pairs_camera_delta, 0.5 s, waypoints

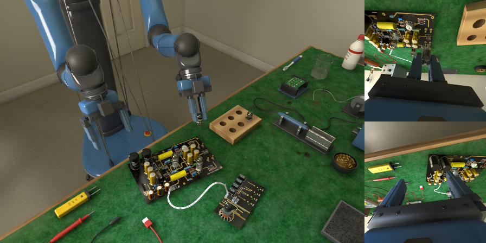R -199 40 757, 24 87 43, 74 -45 50, 94. L 55 -15 837, 19 97 15, 95 -22 24, 20. Camera 678, 0 -74 -67

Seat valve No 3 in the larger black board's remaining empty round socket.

R: position x=+0 y=+0 z=+0 | L: position x=-41 y=+32 z=-14 rotation rx=+0.1 ry=-24.2 rz=-22.3 grip=-10
